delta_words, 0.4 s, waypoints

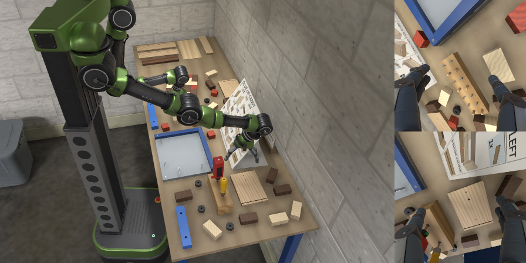R 213 1207 1066, 0 100 0, 100 0 -3, 126, tips 0 -75 146, 12 74 147, -12 74 147. L -61 1247 1480, 36 92 -14, -82 38 42, 111, tips 0 64 148, 12 -65 148, -12 -65 148. Base. Camera 1345, 0 69 72, 100 0 0

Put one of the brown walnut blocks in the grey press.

R right 0 tipaway 0 L left 61 down 10 away 100 tipaway 13 cw 39 tipleft 14 close 25t500487498i500516498m500516498
